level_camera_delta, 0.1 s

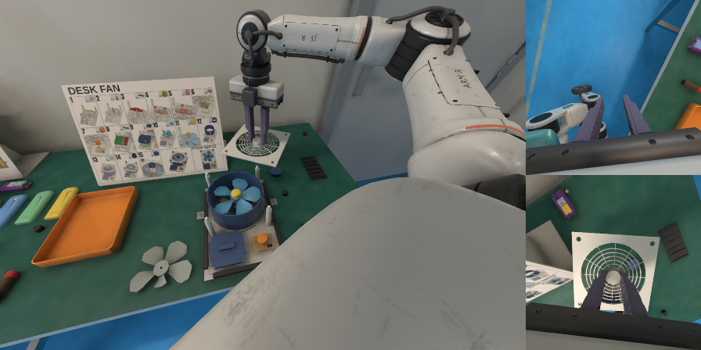R -16 311 455, 0 100 1, 91 1 -42, 30. L -408 309 -117, 0 100 -1, -67 1 74, 40. Base. Head -42 46. Camera 444, 0 72 69, 100 0 0

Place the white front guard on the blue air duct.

R481501443499474500490 L500500500500500500500 B500500500 E501500
